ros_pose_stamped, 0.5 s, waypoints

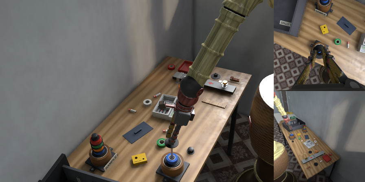R 562 253 208, 28 1 -96, 5 -100 0, 22. Base. Camera 489 1043 1082, 19 -77 -61, -98 -15 -11
pose: {position: {x: 0.5621, y: 0.2534, z: 0.2085}, orientation: {x: -0.990, y: -0.027, z: -0.140, w: 0.003}}
gripper: {position: 0.0223}
base: {forward: 0.0000, left: 0.0000, turn_left: 0.000}

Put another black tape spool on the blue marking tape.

pose: {position: {x: 0.5633, y: 0.2551, z: 0.2036}, orientation: {x: -0.990, y: -0.027, z: -0.141, w: 0.004}}
gripper: {position: 0.0136}
base: {forward: 0.0002, left: 0.0001, turn_left: 0.000}
